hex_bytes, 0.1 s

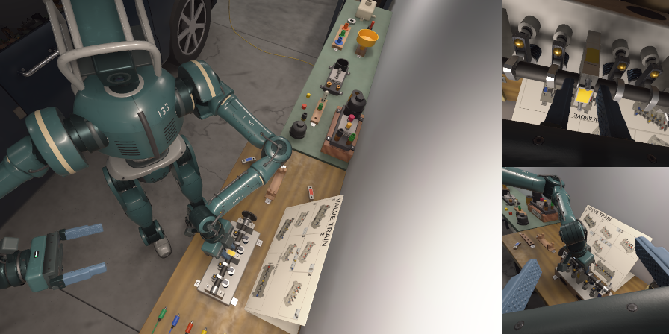R -277 652 185, 91 18 37, 41 -38 -83, 110. L 14 949 266, 38 91 -17, 40 0 92, 27. Base. Camera 1903, 8 84 53, 100 -9 0

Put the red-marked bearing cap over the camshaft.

8008008008008008000007B289C7A87E88017CE634800800800
